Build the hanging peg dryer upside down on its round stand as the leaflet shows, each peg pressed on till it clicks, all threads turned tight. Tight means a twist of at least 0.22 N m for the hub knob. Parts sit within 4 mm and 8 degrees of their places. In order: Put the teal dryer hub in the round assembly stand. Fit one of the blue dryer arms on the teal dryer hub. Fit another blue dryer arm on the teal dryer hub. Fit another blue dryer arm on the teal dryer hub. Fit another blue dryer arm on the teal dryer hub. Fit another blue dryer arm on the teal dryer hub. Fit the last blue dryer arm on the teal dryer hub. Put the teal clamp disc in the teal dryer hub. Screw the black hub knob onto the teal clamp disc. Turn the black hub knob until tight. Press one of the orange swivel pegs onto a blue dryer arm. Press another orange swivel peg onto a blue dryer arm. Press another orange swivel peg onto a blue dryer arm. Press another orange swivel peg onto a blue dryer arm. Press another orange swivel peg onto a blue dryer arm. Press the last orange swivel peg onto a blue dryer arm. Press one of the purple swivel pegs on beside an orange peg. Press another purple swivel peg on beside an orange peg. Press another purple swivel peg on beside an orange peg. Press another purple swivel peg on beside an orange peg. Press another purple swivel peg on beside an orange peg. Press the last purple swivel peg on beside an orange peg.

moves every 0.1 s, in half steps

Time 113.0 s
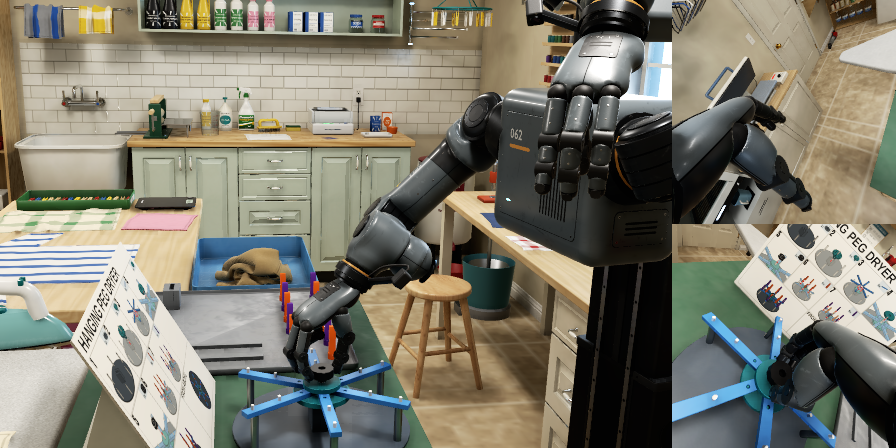C514 R495627520502600498404502470030t516523623i526571625m506569624r486542557e527594618 L555532428501600500546500589096t517513622i529394623m506393625r482393621e656500458

R498504500502546500500
hold
hold
hold
R498500500500500500500
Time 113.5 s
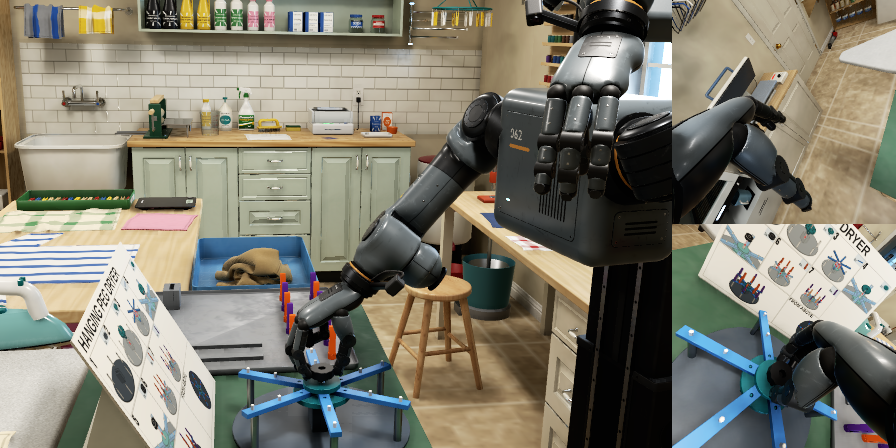C514 R495627520502600498401501490030t516523623i526571625m506569624r486542557e529597612 L555532429501600500546500589096t517513622i529394623m506393625r482393621e656500458

hold
hold
hold
R500500500
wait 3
R498502500t501511498i500495499m500497499
R498504500t500504500i500498500m500499500
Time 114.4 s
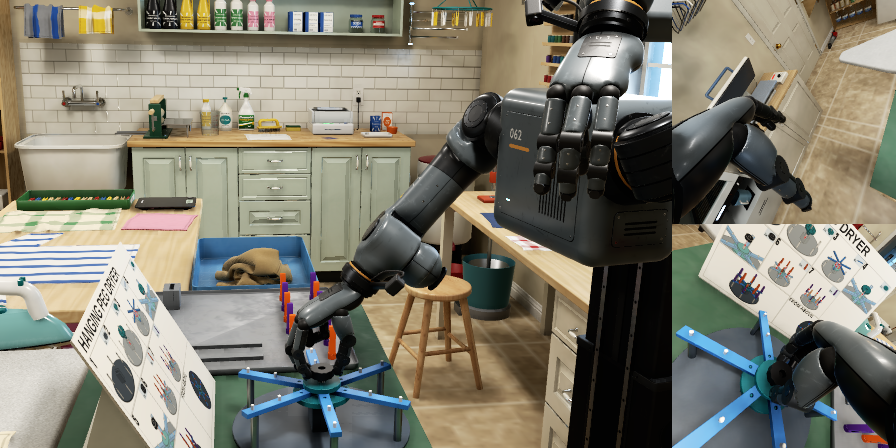C514 R495627520502600498401501490031t516523623i526571625m506569624r486542557e529597612 L555532428501600500546500589096t517513622i529394623m506393625r482393621e656500458

R498504500502500500500t500499500i500501500m500501500
Rt500499500
Rt500499500i500502500m500502500
R498500500500492500500t500499500i500503500m500503500
R500498498501454504500t501496500i501505500m500506500r500500501
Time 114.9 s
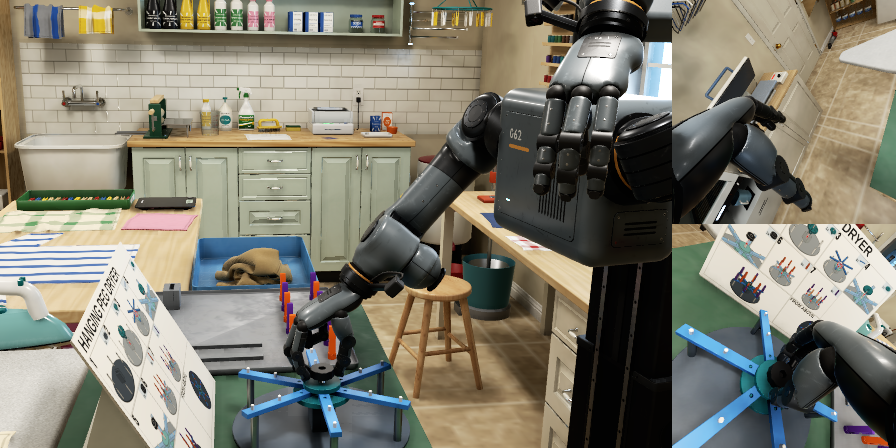C514 R495628520502600499401502488036t516520624i526573625m506571624r486542557e529597612 L555532428501600500546500589096t517513622i529394623m506393625r482393621e656500458

R500498498503414505500t501494500i501505500m500507501r500499505e472452574
R500498500501394504500
R500496502499390502500t500498500i500502500r500499505
R500496502498388500500m500501500r500499505
R500498500498390500500
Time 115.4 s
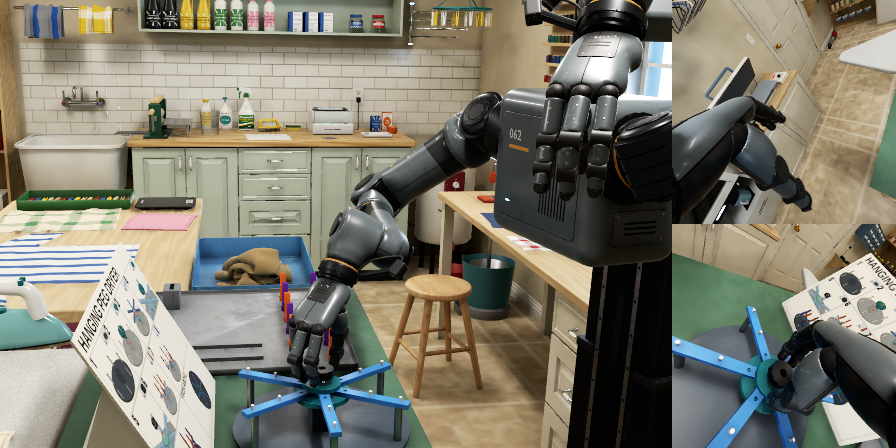C514 R495628520499600501451501413047t516515624i526578625m506578625r487541564e520580630 L555532429501600500546500589096t517513622i529394623m506393625r482393621e656501458

R500498498498398499500
R498498499500404498500r500500501
R498496499500408498500r500500501
R498496499498406499500
R500496498498402499500
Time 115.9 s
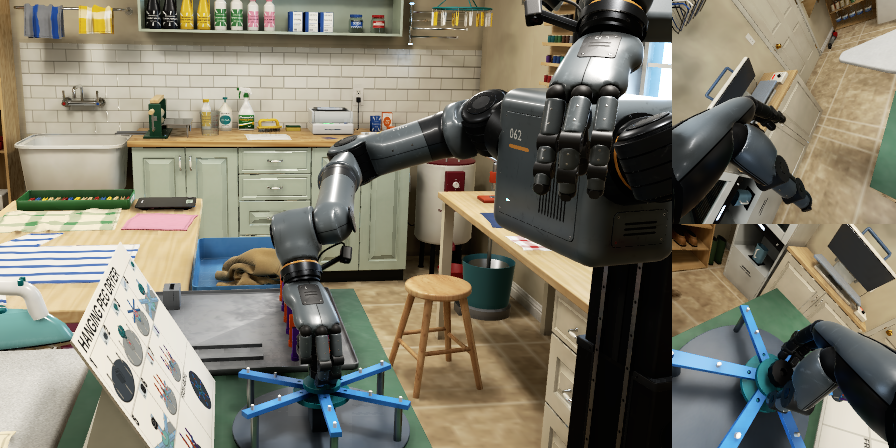C514 R494628520499600500540501408047t516515624i526578625m506578625r487540567e507562625 L555532428501600500546500589096t517513622i529394623m506393625r482393621e657501458

R501496498498396499500
R501496498500392500500
R501496498500388500500
R501498498500390500500e483490395
R503498497500390500500
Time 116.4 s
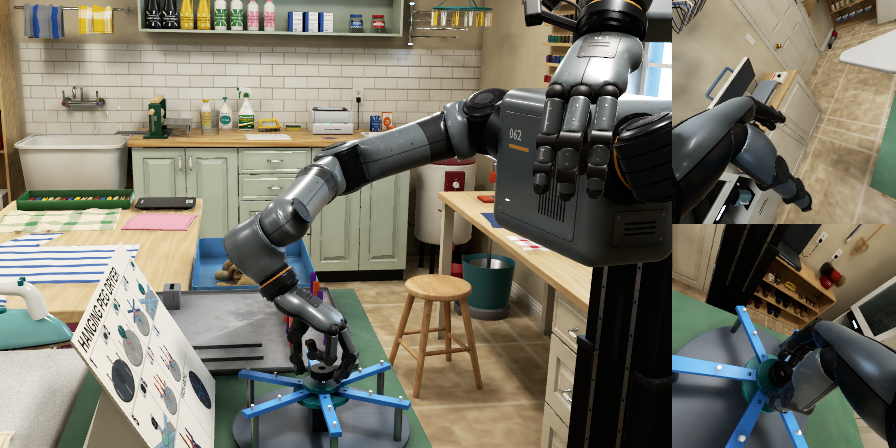C514 R494628520500600498599500484047t516515624i526578625m506578625r487540567e501562601 L555532428501600500546500589096t517513622i529394623m506393625r482393621e656500458

R502498500502406500500
R502498500502448500500
hold
hold
hold
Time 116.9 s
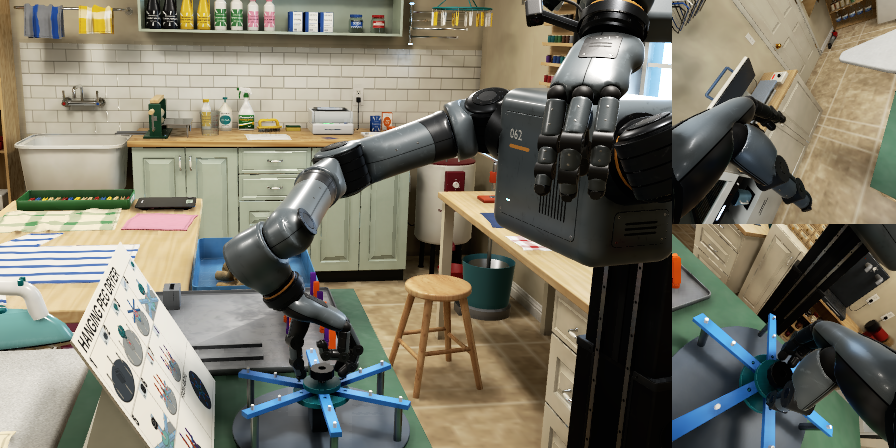C514 R494627520501600499596499527047t516515624i526578625m506578625r487540567e501561590 L555532428501600500546500589096t517513622i529394623m506393625r482393621e657500458

hold
hold
hold
hold
R500502500
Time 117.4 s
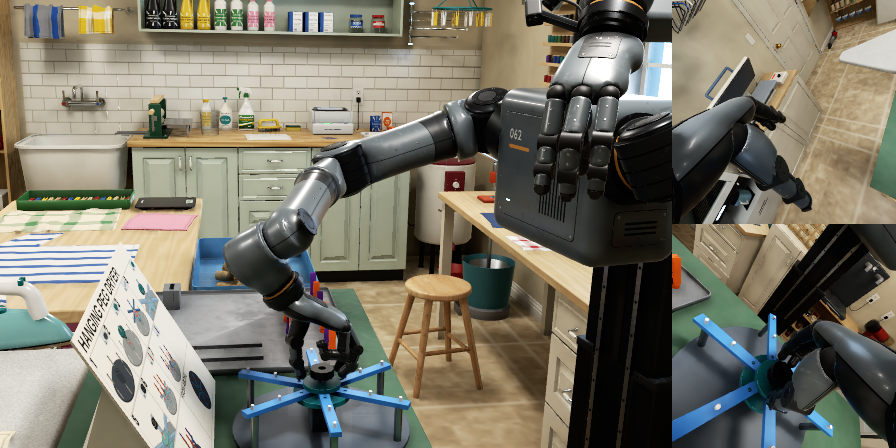C514 R494627520501600499596499527047t516515624i526578625m506578625r487540567e501561590 L555532428501600500546500589096t517513622i529394623m506393625r482393621e656500458

hold
hold
Rt500502500i500498500m500498500
Rt500505500i500495500m500495500
Rm500495500
Rt500505500i500495500m500495500
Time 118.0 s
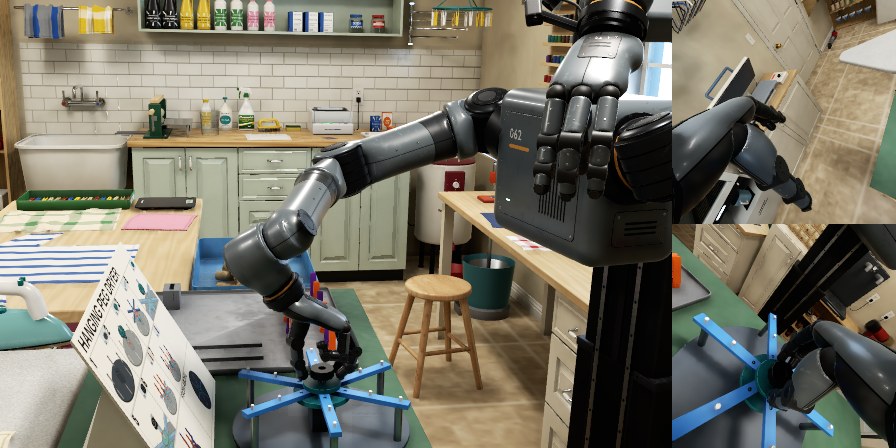C514 R494628520501600499596499527039t516518624i526574625m506574625r487540567e501561589 L555532428501600500546500589096t517513622i529394623m506393625r482393621e656500458

Rt500504500i500495500m500495500
Rt500504500i500495500m500495500
R500498500500504502500t500504500i500501500m500495500
R500500500500534502500t500501500i500498500m500499500
R498500500500572500500t501506499i500496499m500497499r500500499
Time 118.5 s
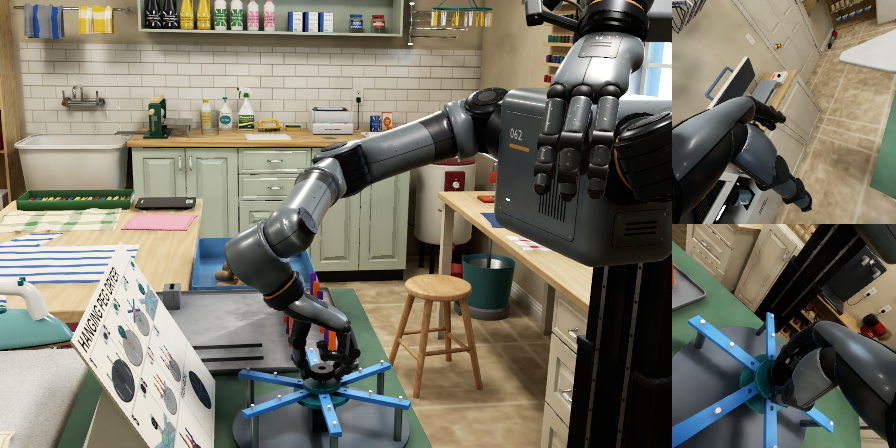C514 R494628520500600499599500517033t516522624i526572625m506570625r487540567e501561592 L555532428501600500546500589096t517513622i529394623m506393625r482393621e657500458

R497500505500592498500t501511498i499493499m500495498r500500497
R499500506500598498500t502513497i499492498m500494497
R499502504500600500500r500500497
R501502504502598500500t503513497i499491498m500493498r500500497
R500504502501598498500r500500497
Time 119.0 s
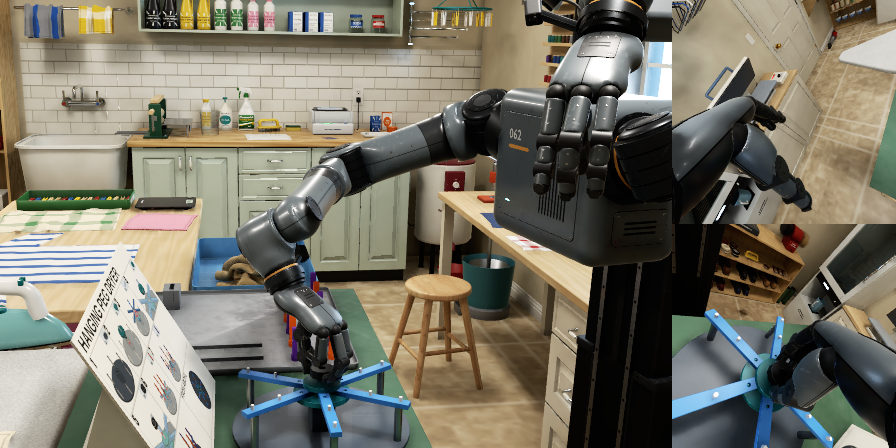C514 R494628520499600501574501433030t515524623i526571625m506569624r487541563e505565615 L555532428501600500546500589096t517513622i529394623m506393625r482393621e657500458

R500504502500598498500r500500497
R502502501500598500500
R502504501500596500500r500501497
R502504501500596498500
R502504501500598498500
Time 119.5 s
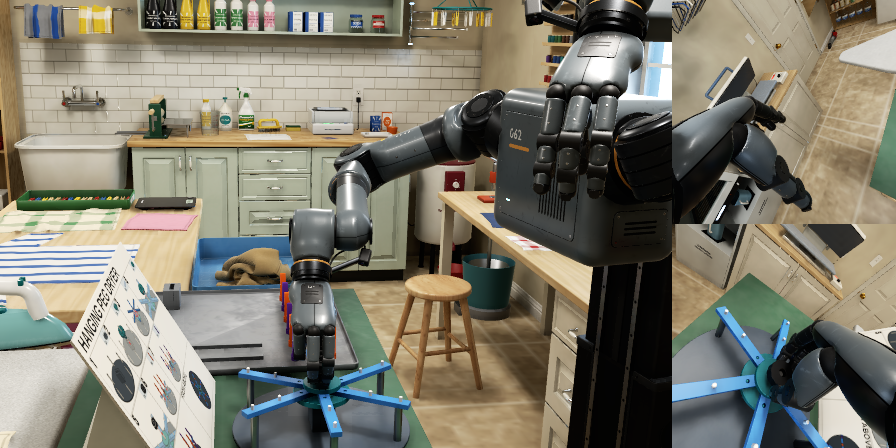C514 R494628520500600502493502400030t516524623i526571625m506568624r487541558e513569630 L555532429501600500546500589096t517513622i529394623m506393625r482393621e656500458

R502504500500598500500r500501498
R502504500500596500500
R502504500500598500500
R500504498500600500500
R500504498500598498500
